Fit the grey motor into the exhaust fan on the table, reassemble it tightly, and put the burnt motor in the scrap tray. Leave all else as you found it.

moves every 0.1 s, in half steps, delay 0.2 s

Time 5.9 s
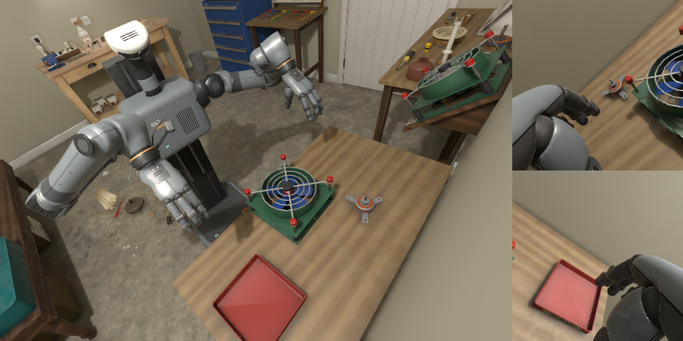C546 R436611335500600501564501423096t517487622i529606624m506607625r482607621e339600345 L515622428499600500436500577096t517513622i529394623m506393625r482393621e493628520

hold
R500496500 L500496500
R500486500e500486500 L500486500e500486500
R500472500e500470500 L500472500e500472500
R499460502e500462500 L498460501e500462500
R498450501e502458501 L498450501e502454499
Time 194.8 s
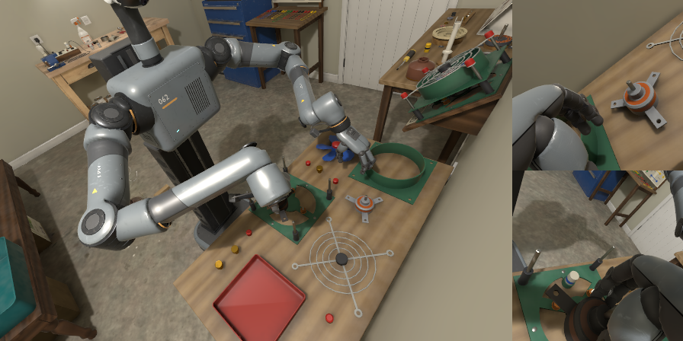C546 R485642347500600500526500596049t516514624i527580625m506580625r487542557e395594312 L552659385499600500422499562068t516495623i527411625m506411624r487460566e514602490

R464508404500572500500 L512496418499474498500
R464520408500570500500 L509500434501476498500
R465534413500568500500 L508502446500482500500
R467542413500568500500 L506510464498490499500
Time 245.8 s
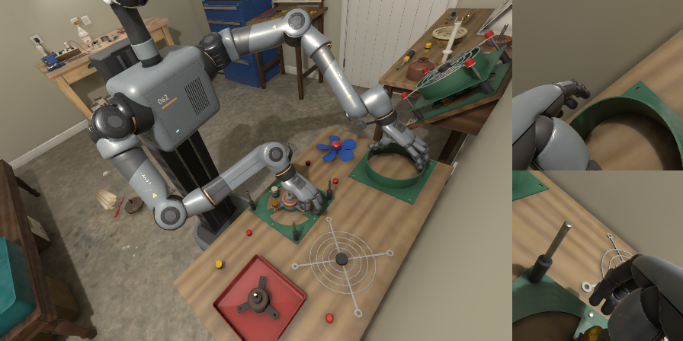C546 R511670364500600500573500431042t516516624i526574624m506574624r487540566e409635347 L590665397500600500428500570096t517537606i532370607m506369607r480369604e522569472

R508500465t499508500
R490500462t497509499
R472502467
R461502484t492501499 L497496497
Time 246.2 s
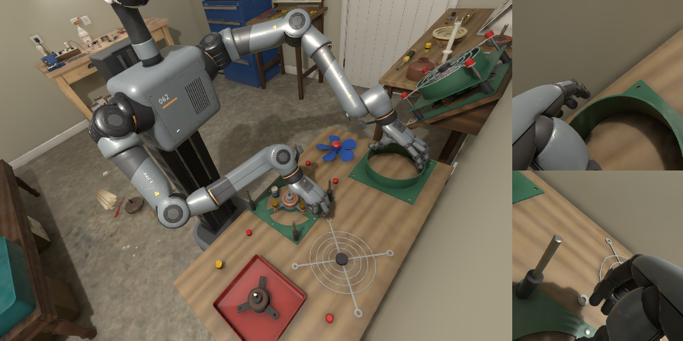C546 R515669360500600501572500431038t523519624i526574624m506574624r487540567e412633347 L590665398500600500428500569096t517537606i532370607m506369607r480369604e521569472

R461502505t493496500 L497496497
R472504525t495492501 L499498502
R487504536t498490502
R506500535t501491502
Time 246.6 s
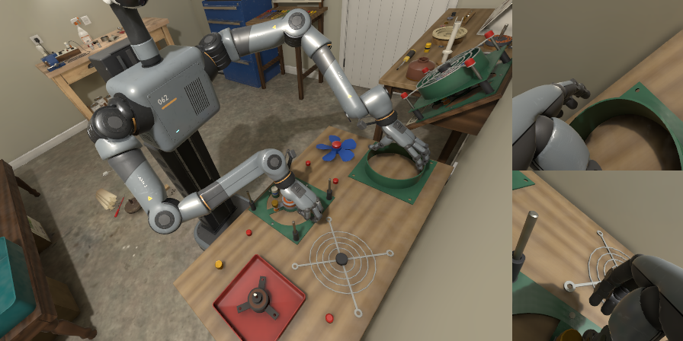C546 R508669357501600500572500431030t514528622i526574624m506574624r487540567e406634344 L589665396500600500428500570096t517537606i532370607m506369607r480369604e522569472

R522500531t504492501 L501502502
R533500516t506497501e533490508
R534500497t506502500 L501500502
R527498481t505505500
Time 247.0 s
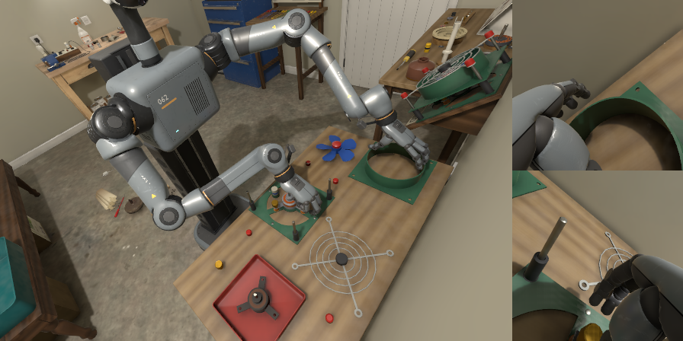C546 R511670364500600500572500431044t514513624i526574624m506574624r487540567e410635347 L590665397500600500428500570096t517537606i532370607m506369607r480369604e522569472

R513500468t503507500 L499500498
R494500463t500508500 L497500495
R479500465t497508499
R467502476t494506499 L499498496
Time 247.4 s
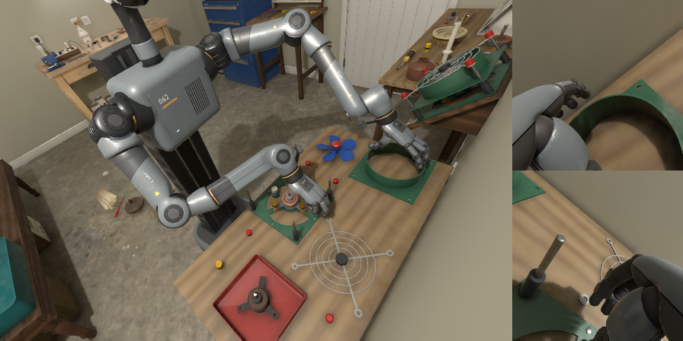C546 R515670360500600501573500431040t524517624i526574624m506574624r487540567e411633346 L590665398500600500428500569096t517537606i532370607m506369607r480369604e521569472

R459502490t489500500
R461504512t491493501
R475504528t492488502
R496504541t496485502 L501498504
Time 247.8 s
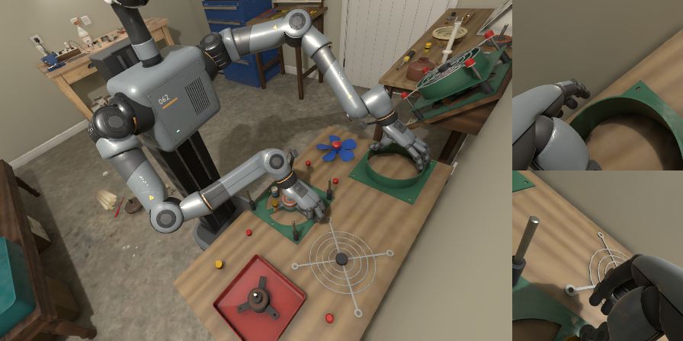C546 R509669357501600500572500431026t517532622i526574624m506574624r487540567e405634344 L590665396500600500428500570096t517537606i532370607m506369607r480369604e522569471

R513502539t500487501
R528500525t504492501 L502502507
R534500506t505498500
R529500488t505502500e524488497
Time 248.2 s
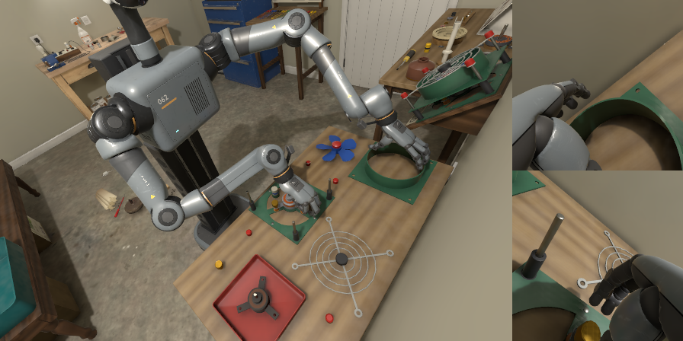C546 R509670363500600500572500431043t511514624i526574624m506574624r487540567e407635347 L590665397500600500428500570096t517537606i532370607m506369607r480369604e522569471

R520500475t504506500
R502500463t502508500 L499498496
R488500461t499510499
R474502469t495510499
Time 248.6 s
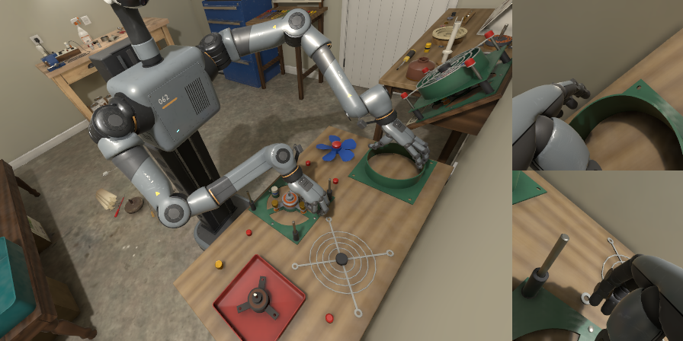C546 R515670362500600501573500431046t520511624i526574624m506574624r487540567e412633347 L590665398500600500428500569096t517537606i532370607m506369607r480369604e521569472

R460502480t490507499 L497498495
R457502498t489499500 L496498493
R465506519t491492501 L495498496
R485504535t494488502
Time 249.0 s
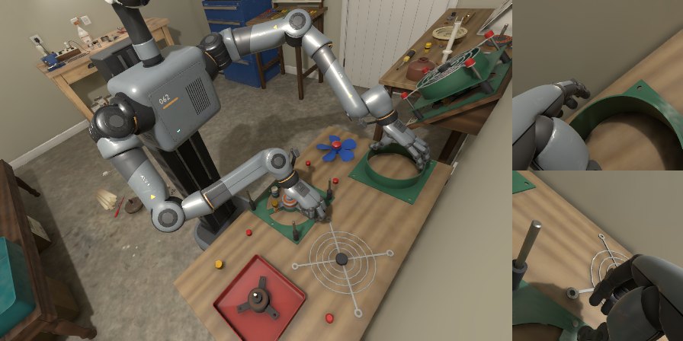C546 R511669357501600500572500431026t520531621i526574624m506574624r487540567e408634345 L590665397499600500428500569096t517537606i532370607m506369607r480369604e521569472

R505502541t497486502 L502500507
R523500534t502489502 L504500507
R532500518t506495501 L502500507
R532500497t507501501
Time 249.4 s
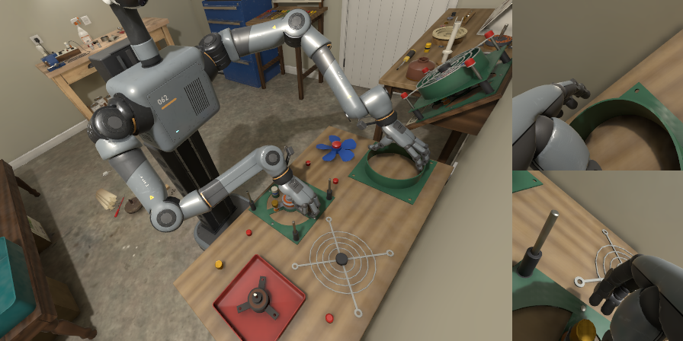C546 R509670363500600500572500431043t509514623i526574624m506574624r487540567e408635347 L590665397500600500428500570096t517537606i532370607m506369607r480369604e522569472

R527500481t506505500e519486493
R511500468t503508500 L499500496
R495500461t501509499 L500500494
R479502467t498509499
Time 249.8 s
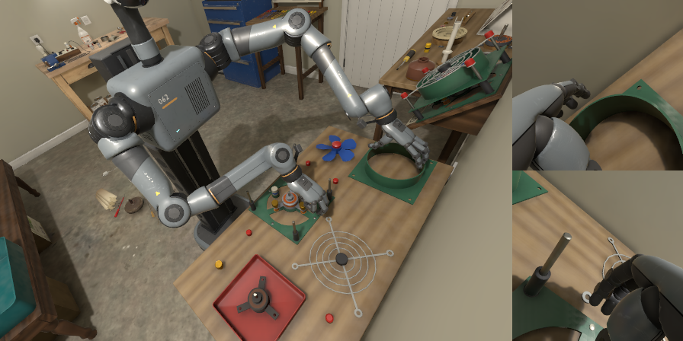C546 R515670361500600500573500431045t520512624i526574624m506574624r487540567e412633347 L590665398500600500428500569096t517537606i532370607m506369607r480369604e521569472

R466502475t494507499 L497498497
R457502490 L495498494
R461504512t490494501
R475506530t491488502
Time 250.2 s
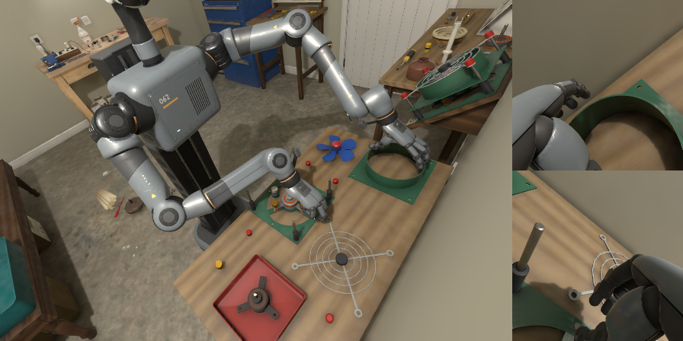C546 R512669357501600500572500431028t523529622i526574624m506574624r487540567e409634345 L590665397499600500428499569096t517537606i532370607m506369607r480369604e521569472

R492504541t493484502 L500498506
R513502539t498484502 L502500507
R529502529t504488501 L504502507
R535502508t506495501 L503502505
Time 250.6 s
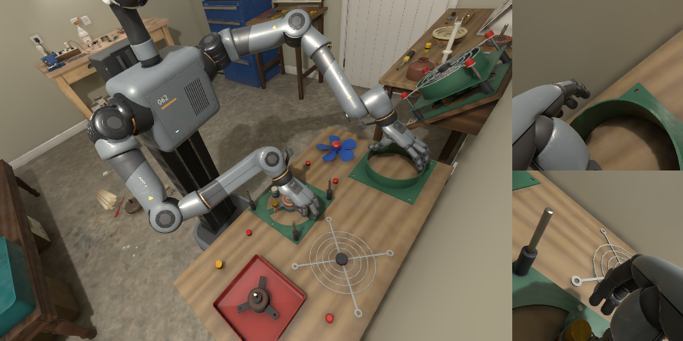C546 R508670362500600500572500431040t509517623i526574624m506574624r487540567e407635347 L589665396500600500428500570096t517537606i532370607m506369607r480369604e522569472

R526500497t506501501
R502494509t505505501
R475494515t503507500e485504496 L497498495
R451496496t501506499e460506480
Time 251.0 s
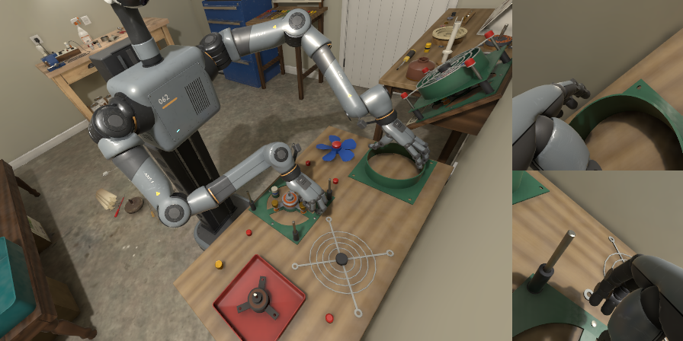C546 R514670364500600500572500431046t515511624i526574624m506574624r487540567e411634348 L590665398500600500428500569096t517537606i532370607m506369607r480369604e521569472

R449498477
R478500491t499503499
R505500510t500501500
R511500514
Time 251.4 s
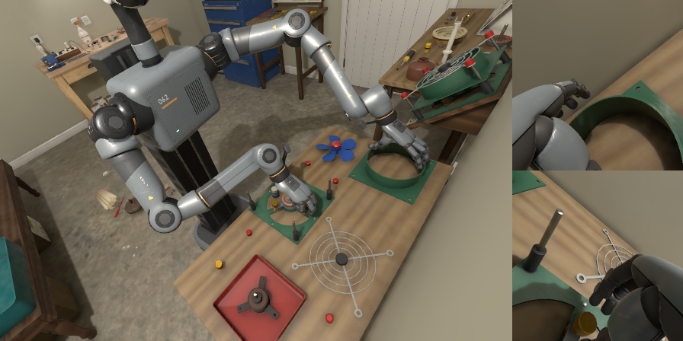C546 R505669363501600500572500431039t517519623i526574624m506574624r487540567e404636346 L590665397500600500428500570096t517537606i532370607m506369607r480369604e522569472

hold
hold
hold
hold
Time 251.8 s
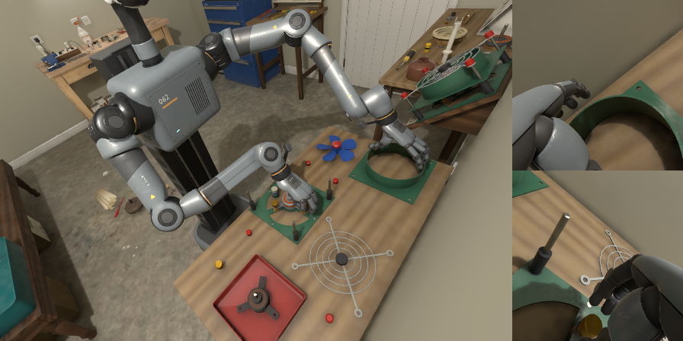C546 R507669365500600500572500431038t517520623i526574624m506574624r487540567e406636347 L590665397500600500428500570096t517537606i532370607m506369607r480369604e522569472

R504504485
R508506473
R511504491
R516502511
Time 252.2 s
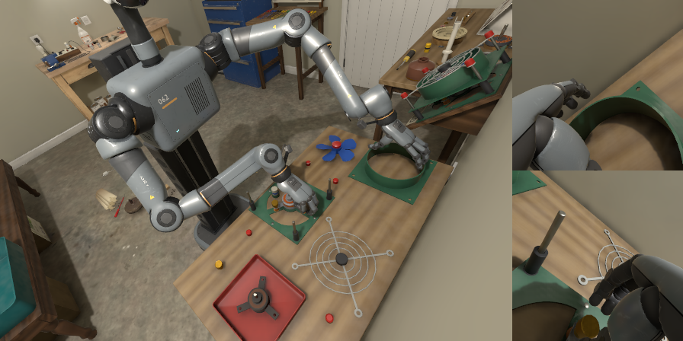C546 R507670362500600500572500431040t517518624i526574624m506574624r487540567e405635346 L590665397500600500428500570096t517537606i532370607m506369607r480369604e522569472

R524500511t500504500
R530500503t501506500
R528500489
R521500477t501510499
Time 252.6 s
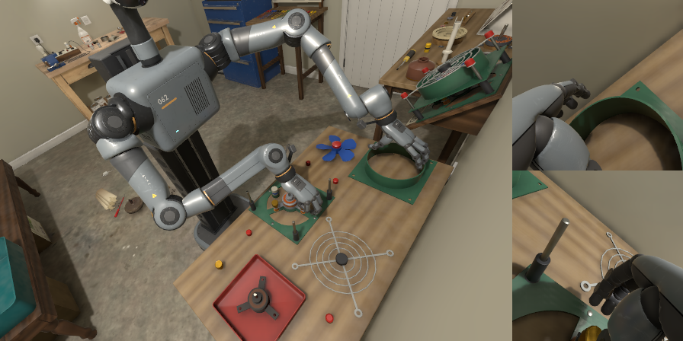C546 R511670364500600500572500431044t516514624i526574624m506574624r487540567e408635347 L589665397500600500428500570096t517537606i532370607m506369607r480369604e522569472

R510500467t499512499
R497500462t497512498
R480502467t494508499
R466502480t492502499 L497498495
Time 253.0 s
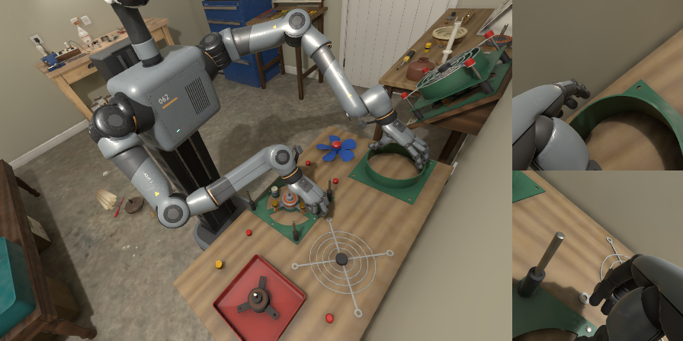C546 R515670359500600500572500431034t522524623i526574624m506574624r487540567e411634347 L590665398499600500428500569096t517537606i532370607m506369607r480369604e521569472

R465502500t495498500e472504488
R474500517t497495501 L499498502
R486500527t499494501
R495500530t501494501
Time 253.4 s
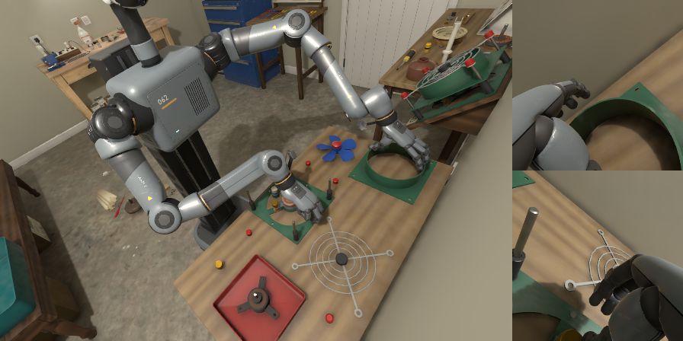C546 R508670358500600500572500431031t514526622i526574624m506574624r487540567e405635344 L589665396500600500428500570096t517537606i532370607m506369607r480369604e522569472

R512498531t503494501 L501500502
R517498526t505496501
R495494509t506500501
R469494493t505502500
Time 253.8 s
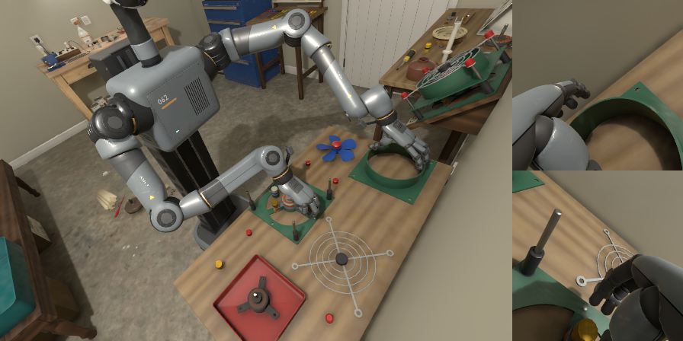C546 R508670363500600500572500431040t512517623i526574624m506574624r487540567e406635346 L590665397500600500428500570096t517537606i532370607m506369607r480369604e522569472

R478496498t502502500 L498500499
R501498511 L497498497
R511498514t499500500 L499500498
hold
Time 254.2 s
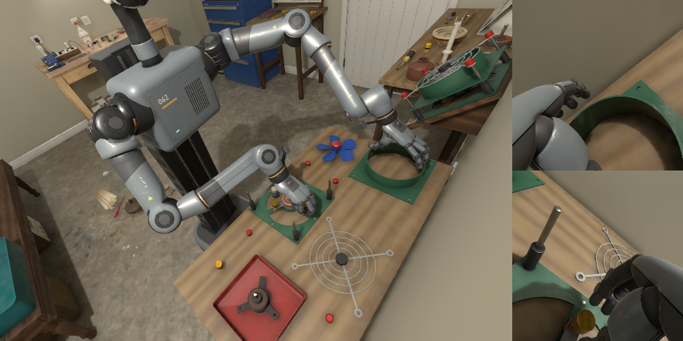C546 R505669363500600500572500431037t518520624i526574624m506574624r487540567e404636346 L590665397500600500428500570096t517537606i532370607m506369607r480369604e522569472

hold
R498500499
hold
hold
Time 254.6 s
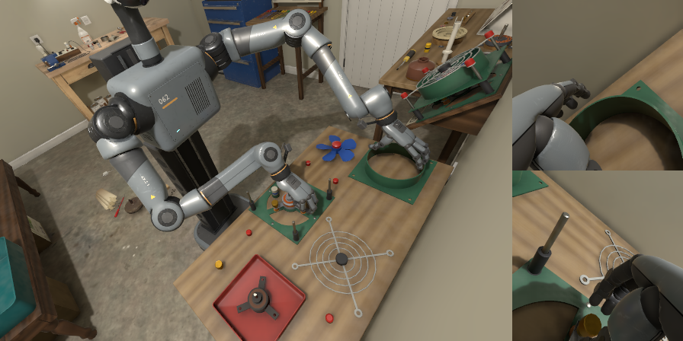C546 R506669365500600500572500431037t517520624i526574624m506574624r487540567e405636347 L590665397500600500428500570096t517537606i532370607m506369607r480369604e522569472

R500504506500478500500t500503500i500496500m500496500
R497508510500450500500t500507499i500498500m500497499r500500499e474484459
R494508505500422500500t501518496i499493499m500492498r500500497e465468435
R494502498500400500500t502526492i499487497m500487496e464450423
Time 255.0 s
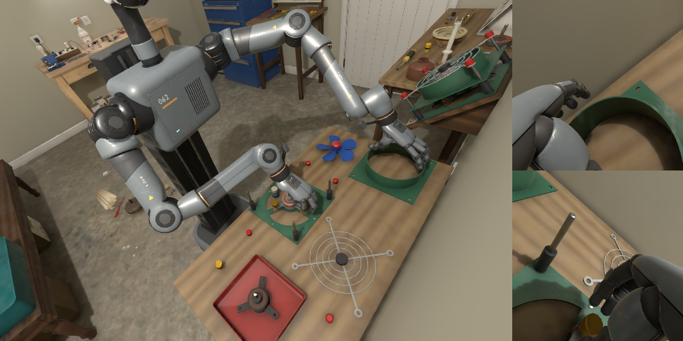C546 R506670366500600500580500440032t517523623i526572624m506572624r487540567e404636346 L590665397500600500428500570096t517537606i532370607m506369607r480369604e522569472

R497498497500392500500t502523492i499487497m500488496r500500497
R499496498500392500500t499489503i500505502m500503502r500500502
R501496496502396501500t498486503i501507502r500500503
R501498496502402501500t498485502i501507502m500504502
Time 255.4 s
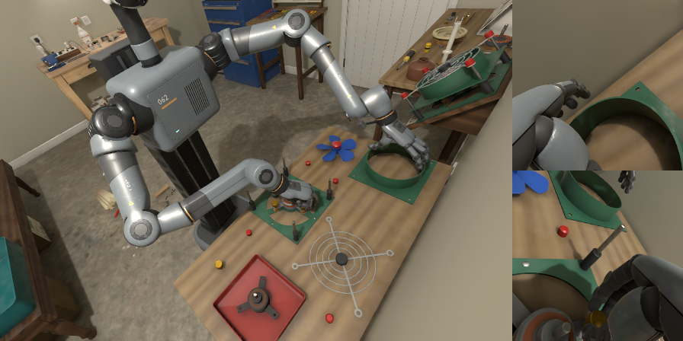C546 R505671366500600499599500511016t518534622i525565623m506568623r487540563e398626331 L589665397500600500428500570096t517537606i532370607m506369607r480369604e522569472

R500498494502404501500t499494500i500502500m500502500
R499496496502406501500t500501500m500500499
R501494498502402501500i500499499
R502494499500396500500t500503500i500499500m500499500
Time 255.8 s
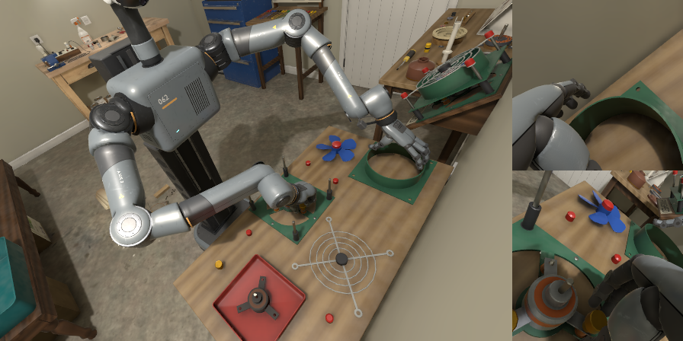C546 R505671365500600499566501575034t516520624i526571625m506571625r487540567e405609321 L590665397500600500428500570096t517537606i532370607m506369607r480369604e522569472

R502496501499390502500
R502498501501390502500
R502496501501400502500
R500496500499422502500
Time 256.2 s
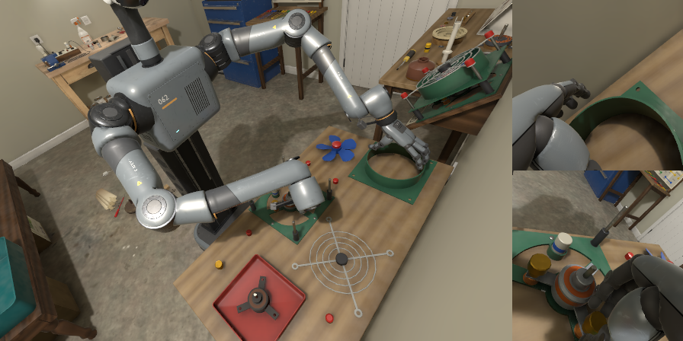C546 R505670364501600500482500598030t517523624i526569625m506570625r487540567e428604331 L590665397500600500428500570096t517537606i532370607m506369607r480369604e522569472

R500498500498448501500
R500498500498476501500
hold
R500500500500500500500
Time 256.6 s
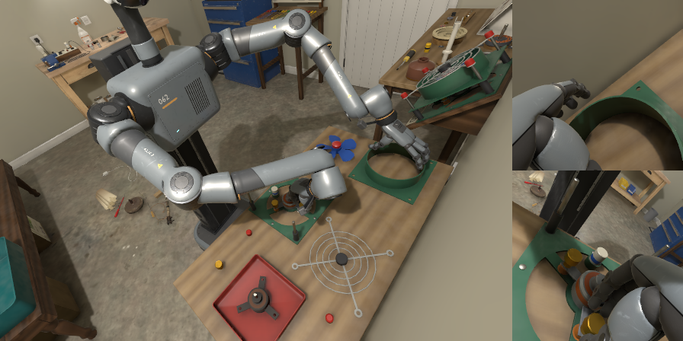C546 R505670365500600500444500583030t517523624i526570625m506570625r487540567e438601339 L590665397500600500428500570096t517537606i532370607m506369607r480369604e522569472

R500500500
R500500500500502500500t500506500i499494500m500495500
R500500500500508500500t500511500i499489500m500489500
R500502500500512500500t501510498i500495499m500496499r500500499
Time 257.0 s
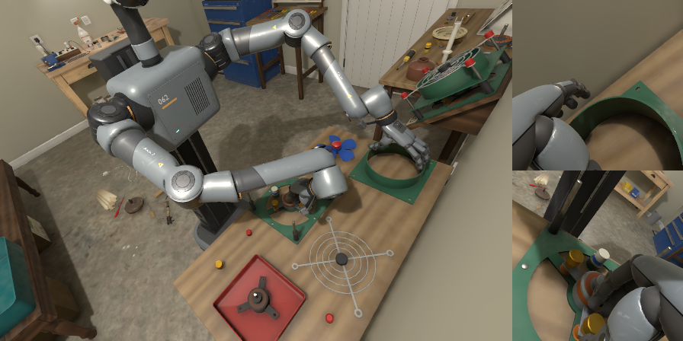C546 R505670364500600500444500583030t517524624i526570625m506570625r487540567e438601340 L590665397500600500428500570096t517537606i532370607m506369607r480369604e522569472

R498502499500512500500t503524491i499489496m500489495r500500497
R498504499500522500500t505538482i499483493m500482491
R498502501500548500500t506541479i498481492m500479490r500500497e463508464
R497502503500574500500t505536482i499482493m500480491r500500497
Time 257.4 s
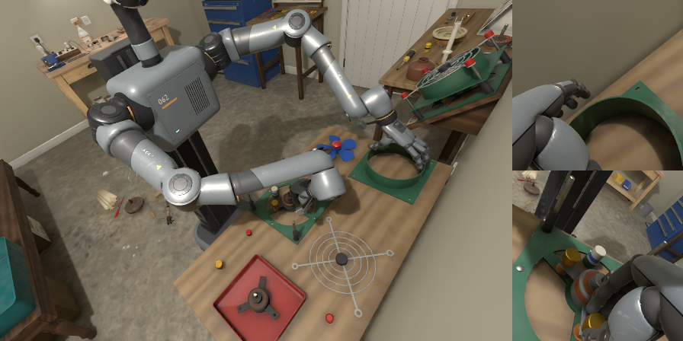C546 R505670364500600500455500589015t516532623i525562624m506565624r487540564e435602337 L590665397500600500428500570096t517537606i532370607m506369607r480369604e522569472

R497502503501596498500r500500497
R499502504501608498500t505530487i499486495m500483493r500500497
R499502502501606498500t506534484i499484494m500481491r500500497e410510451
R499504502501604498500t507538481i499482493m500479490
